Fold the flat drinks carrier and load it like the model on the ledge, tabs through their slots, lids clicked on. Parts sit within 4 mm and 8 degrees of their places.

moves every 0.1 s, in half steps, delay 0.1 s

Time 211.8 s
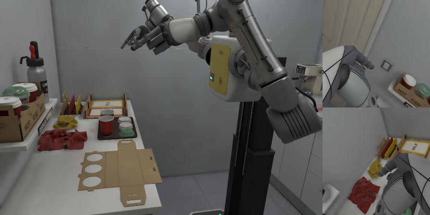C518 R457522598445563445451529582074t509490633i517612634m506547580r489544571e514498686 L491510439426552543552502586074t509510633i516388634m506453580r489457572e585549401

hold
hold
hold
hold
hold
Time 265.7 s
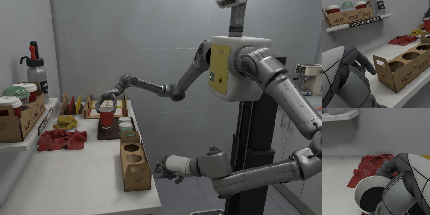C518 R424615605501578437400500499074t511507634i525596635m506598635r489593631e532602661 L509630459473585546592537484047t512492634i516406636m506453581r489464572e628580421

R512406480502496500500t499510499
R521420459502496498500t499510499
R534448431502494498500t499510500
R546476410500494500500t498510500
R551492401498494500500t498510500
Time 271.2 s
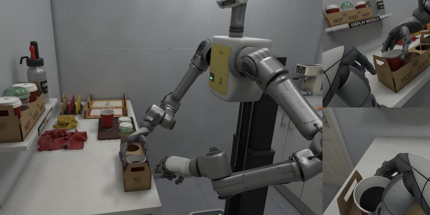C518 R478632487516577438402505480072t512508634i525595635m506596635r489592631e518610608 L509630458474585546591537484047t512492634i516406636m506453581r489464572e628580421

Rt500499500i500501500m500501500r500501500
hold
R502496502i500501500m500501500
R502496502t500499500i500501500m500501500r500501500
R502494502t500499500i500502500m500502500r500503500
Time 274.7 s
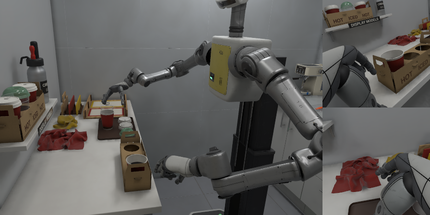C518 R430610623486577437403501523104t509490633i525611635m507613635r488613632e539569694 L509630459474585546591537484047t512492634i516406636m506453581r489464572e628581421

R466516606500510500500
R466518604502510500500
R467516602502508502500
R467514600500508502500
R471512586
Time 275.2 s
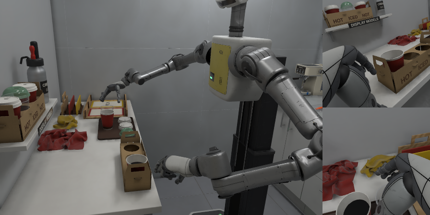C518 R421615651481576438404500529104t509490633i525611635m507613635r488613632e539558698 L509630459474585546591537484047t512492634i516406636m506453581r489464572e628580421

R479508565502506500500
R490504537
hold
R502496502
hold
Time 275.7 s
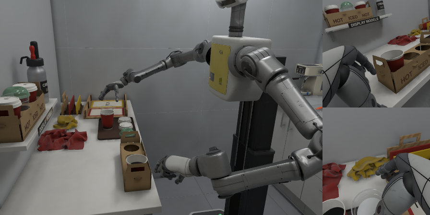C518 R416617663479576439405500532104t509490633i525611635m507613635r488613632e535552699 L509630459474585546591537484047t512492634i516406636m506453581r489464572e628580421

hold
hold
R502498498
R503504496
R500524490
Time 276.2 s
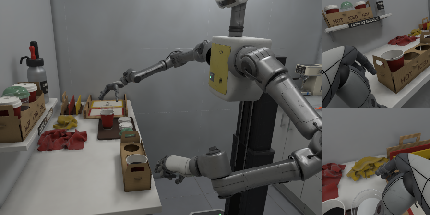C518 R416617663479577439405500533104t509490633i525611635m507613635r488613632e535553698 L509630459474585546591537484047t512492634i516406636m506453581r489464572e628580421

R499542484
R495552481
R495552481
R498544486
R500530490
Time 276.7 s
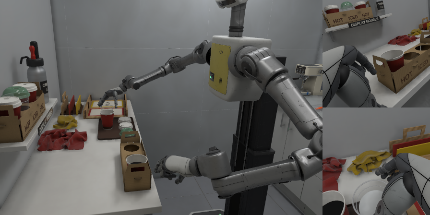C518 R415629658479577439405500532104t509490633i525611635m507613635r488613632e533562695 L509630459474585546591537484047t512492634i516406636m506453581r489464572e628580421

R501514494
R502502498
hold
hold
hold
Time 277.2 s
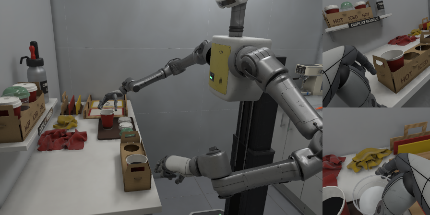C518 R415632658479577439405500533104t509490633i525611635m507613635r488613632e533565693 L509630459474585546591537484047t512492634i516406636m506453581r489464572e628580421

hold
R503498496
hold
hold
hold
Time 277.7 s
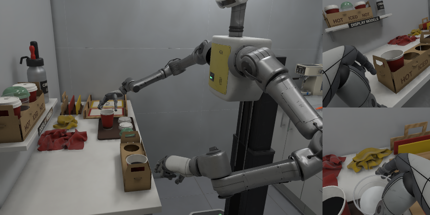C518 R415632657479577439405500533104t509490633i525611635m507613635r488613632e533566693 L509630459474585546591537484047t512492634i516406636m506453581r489464572e628580421

Rt501505501i500499500m500497500r500498500
Rt501509501i500495500m500494500r500494500
Rt502511501i500493500m500491500r500491500
R502498498t502511500i500505499m500490500r500490500
Rt502510500m500489500r500490500
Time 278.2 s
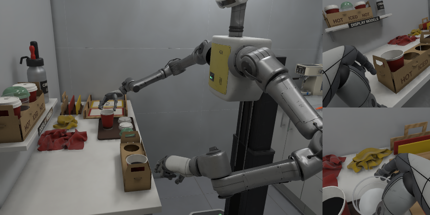C518 R415632657479577439405500533088t510500634i525604637m507605635r488605632e533566693 L509630459474585546591537484047t512492634i516406636m506453581r489464572e628580421

Rt500499500m500489500r500490500
Rt500501500i500498501m500501500r500500499
Rt500507501i500496501
Rt501515501i500494502m500503500r500505500
Rt500512500i500495501m500498500
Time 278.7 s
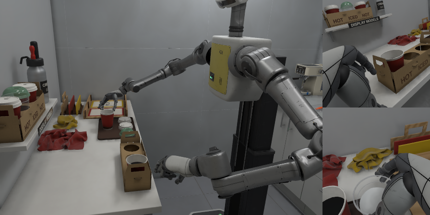C518 R415632657479577439405500533083t511505634i525607636m507601636r488600631e533566693 L509630459474585546591537484047t512492634i516406636m506453581r489464572e628580421

R502492500t500508500i500496501m500495500
R502474500t499507500i499495501
R502448500t499507500m500494500r500499500
R502418498502498500500t499508499e501450520
R504402499t499509499e500432524
